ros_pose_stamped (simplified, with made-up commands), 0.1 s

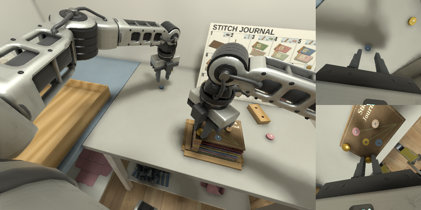R 367 16 103, 0 0 -100, -58 -81 0, 19. L 608 242 66, 12 13 -98, 78 -63 1, 38. Base. Head 25 46. Camera 113 34 438, 63 30 -72, 43 -90 0
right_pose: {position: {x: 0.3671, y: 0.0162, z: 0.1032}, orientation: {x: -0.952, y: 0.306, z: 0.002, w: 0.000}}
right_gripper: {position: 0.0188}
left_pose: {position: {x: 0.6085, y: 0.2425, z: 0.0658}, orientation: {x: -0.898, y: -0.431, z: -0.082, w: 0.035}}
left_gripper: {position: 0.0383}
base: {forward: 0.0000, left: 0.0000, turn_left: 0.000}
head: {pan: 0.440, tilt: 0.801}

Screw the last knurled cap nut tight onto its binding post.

right_pose: {position: {x: 0.3671, y: 0.0162, z: 0.1032}, orientation: {x: -0.874, y: 0.486, z: 0.002, w: 0.000}}
right_gripper: {position: 0.0109}
left_pose: {position: {x: 0.6084, y: 0.2425, z: 0.0658}, orientation: {x: -0.898, y: -0.431, z: -0.082, w: 0.035}}
base: {forward: 0.0000, left: -0.0001, turn_left: 0.000}
